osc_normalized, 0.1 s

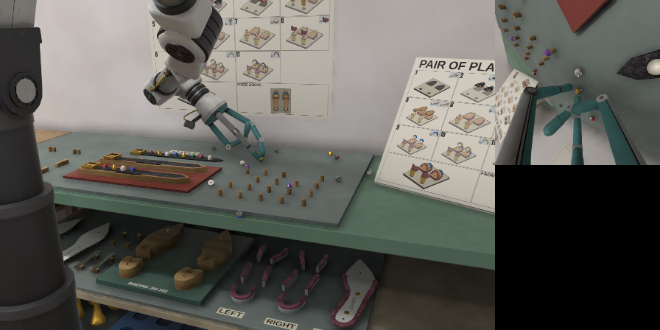R 607 -156 25, -1 -72 -69, 86 35 -37, 39, tips 0 -17 200, -38 -22 123, -15 9 200. Base. Camera -457 -575 361, 88 37 -30, 38 -93 -3

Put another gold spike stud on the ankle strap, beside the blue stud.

[-0.002, -0.004, 0.009, 0.140, -0.002, 0.001, 0.55, 0.000, 0.000, 0.000, 0.000, 0.000, 0.000, 0.000, 0.000, 0.000, 0.000, 0.000, 0.000]
